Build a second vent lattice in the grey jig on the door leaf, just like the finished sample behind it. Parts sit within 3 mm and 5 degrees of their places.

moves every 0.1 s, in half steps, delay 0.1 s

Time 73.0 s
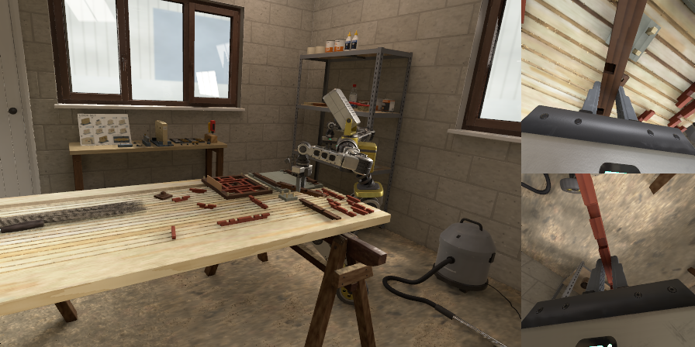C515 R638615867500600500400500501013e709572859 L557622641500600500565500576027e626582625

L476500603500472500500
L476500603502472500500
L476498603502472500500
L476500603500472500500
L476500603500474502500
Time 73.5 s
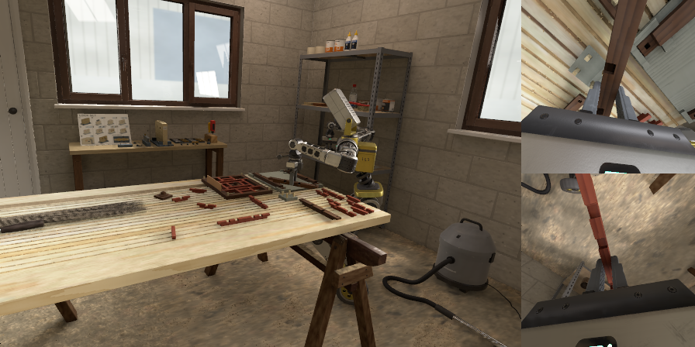C515 R638615867500600500400500501013e709572859 L550622669500600500543500590027e608580627

L476500603500474502500
L476500605500472500500e415486548
L474498603502472500500
L474498603502472500500
L476500603500472500500
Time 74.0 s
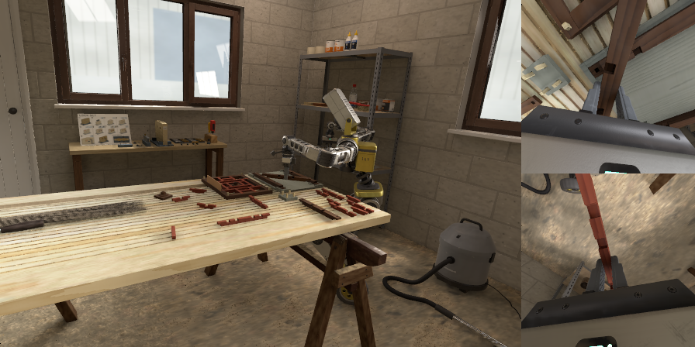C515 R638615867500600500400500501013e709572859 L544622697500600500519500598027e584577639

L476500603500472502500
L476500603500472502500
L476500603500472500500
L476500605500474500500e448488589
L476498603500474502500
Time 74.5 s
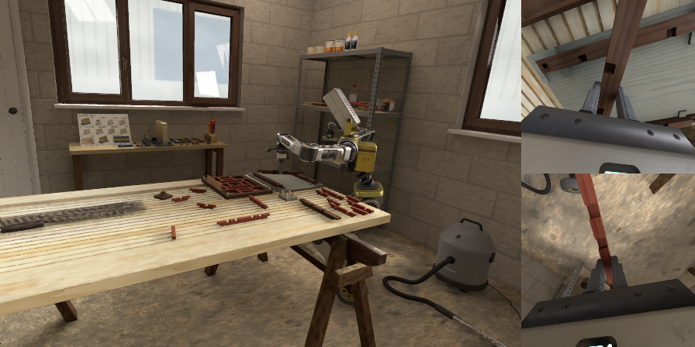C515 R638615867500600500400500501013e709572858 L537622725500600499493501600027e565576660

L476498603500472502500
L476500603502472501500
L476502603502474501500
L476506603500474502500
L475512601500474500500
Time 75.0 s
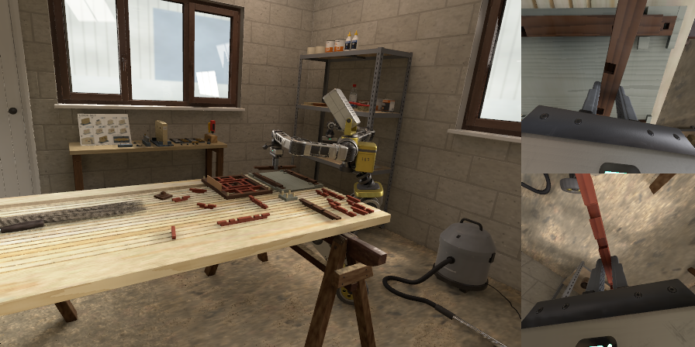C515 R638615867500600500400500501013e709572859 L529623756500600500466500594027e554574692

L476518595500474500500
L481518573500480502500
L487514548500486502500
L493508522
hold
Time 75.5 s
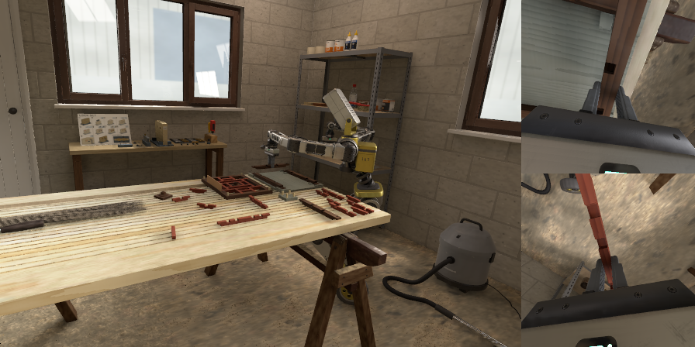C515 R638615867500600500400500501013e709572859 L525626776500600499449501586027e554575710

hold
hold
hold
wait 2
L500512500
L500526500
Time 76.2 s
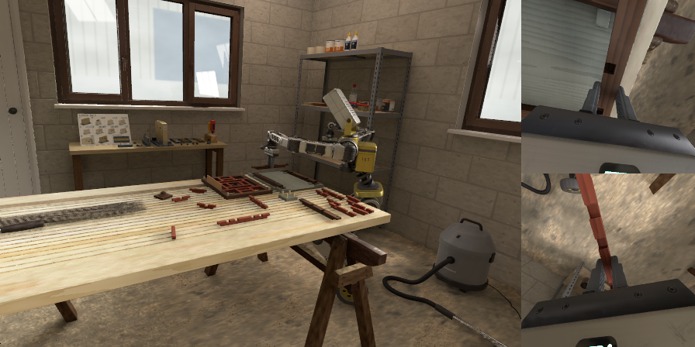C515 R638615867500600500400500501013e709572859 L524627776500600500449500586027e555576711

L500530500
L500524500
L500520500
L500520500
L500520500502500500500
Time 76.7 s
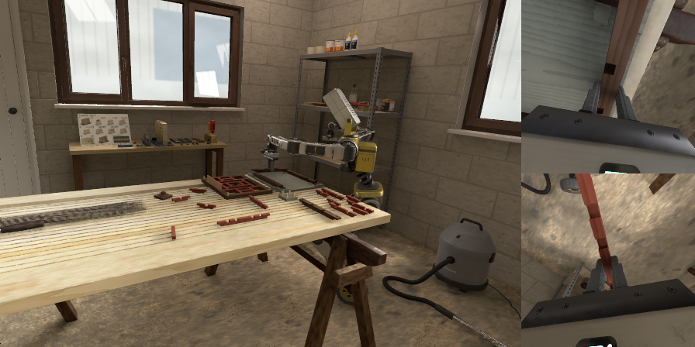C515 R638615867500600500400500501013e709572859 L525634776500600499449501586028e554579711

L500518498
L500510498
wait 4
L500502500
L500502502
hold
hold
hold
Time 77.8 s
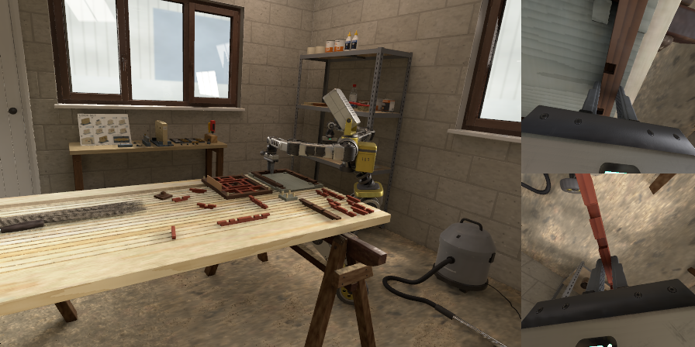C515 R638615867500600500400500501013e709572859 L525636776500600500449500586027e554581710

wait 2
L500502500499500502510
hold
L500502500500500500500
hold
R490500492500502500500 L500486502
R473504476500506500500 L500466502
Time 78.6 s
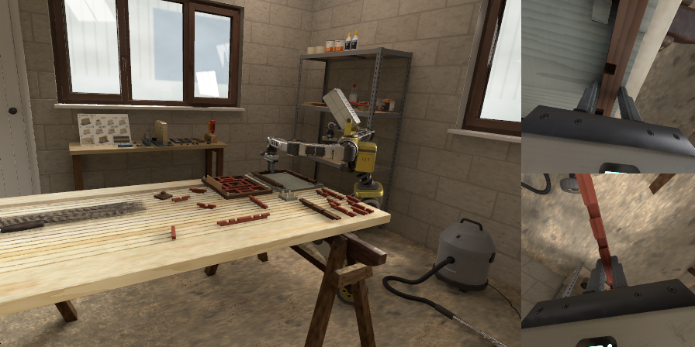C515 R638615867500600500400500501013e709572859 L525637776500600500449500586037e554581710

R453506458500512500500 L498444490500498500500
R432508443500518500500 L490430469500492500500
R420508433500520500500 L482434443500486500500
R417510430500520500500 L475458422500484500500
R419510429499522502500 L469480409500484500500
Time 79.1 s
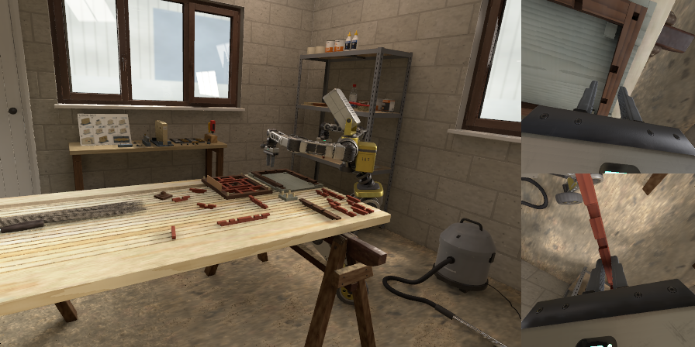C515 R624617855501600501401501513013e693573871 L523622770500600500444500583037e554574705

R419510429499522502500 L468494405500484498500
R419508429500522500500 L470498402500482498500
R419510429500522500500e347540513 L470502402500482500500
R418508427500522500500 L470500402498484500500
R420508427500520502500 L470500404498484500500
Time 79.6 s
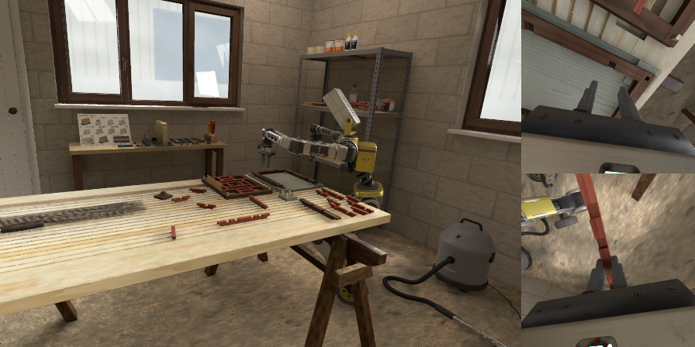C515 R602620836501600500406501533013e655584881 L515620744500600500431499573037e555573685

R422508427499520502500e377506471 L468500405500484500500
R424506424499522502500e390482465 L469500407500484500500
R423506422500522500500e395468458 L474500420500486500500
R425506422500520500500e401472450 L482502445500490500500
R427504421499520502500e410482444 L490500469
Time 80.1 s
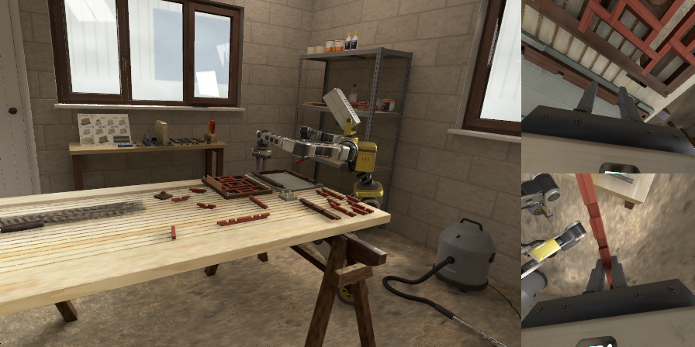C515 R581622815501600500414500551013e621583873 L507620720500600500422500562037e559574670

R431502420499520502500e414492437
R432502418498522500500
R433502413498522500500 L500500500
R435500413499520502500
R435500413500520502500
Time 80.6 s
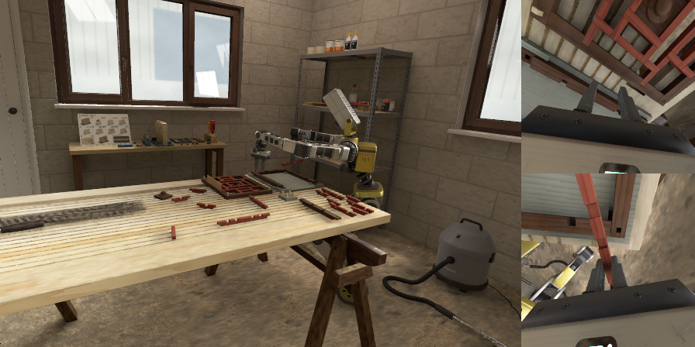C515 R562622793501600500426501567013e598581854 L506620716500600500420499560037e560574669

R435500413500522502500
R437504413498522500500
R436508415498520500500
R434514417499520502500
R442518430499518502500
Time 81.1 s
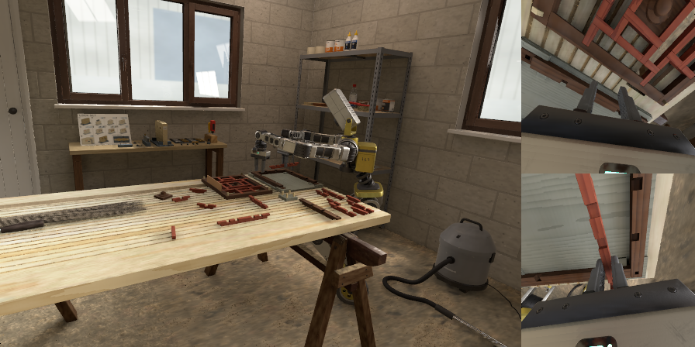C515 R546623769501600500440500580013e585579828 L506620716500600500420500561037e560574669

R457518453499512502500
R473512474499508502500
hold
hold
hold
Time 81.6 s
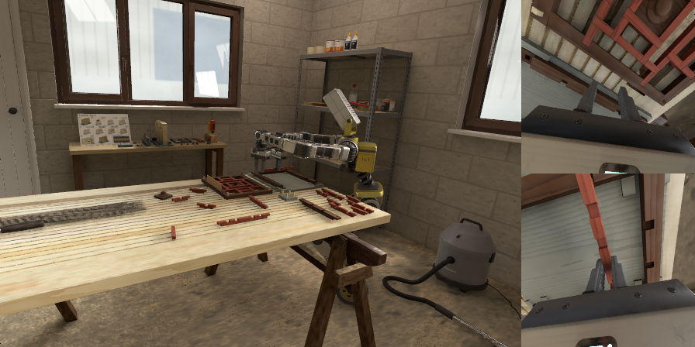C515 R536627757500600500449500586013e582579813 L506620716500600500420500561037e560574669

hold
hold
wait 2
R498516499
R498530499500500498500
R498532499
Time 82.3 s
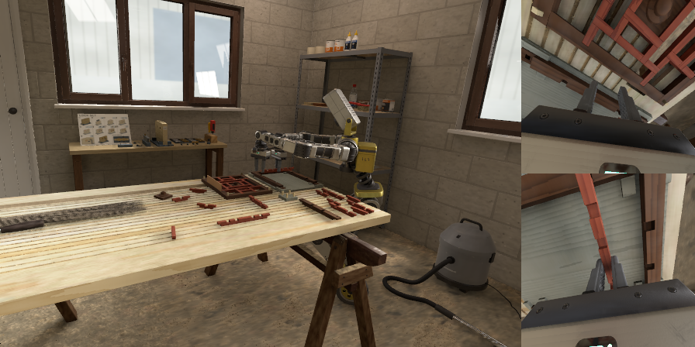C515 R536629758500600500449500586013e582580813 L506620716500600500420500561037e560574669

R500524500
R500520500
R500518500
R500516500
R500516500
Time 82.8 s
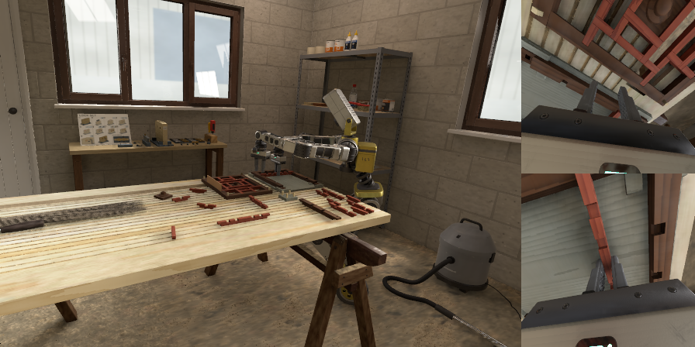C515 R536635757500600500449501586013e582584813 L506620716500600500420500561037e560574669

hold
R500512500
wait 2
R500508502
R500504502
R500502502
hold
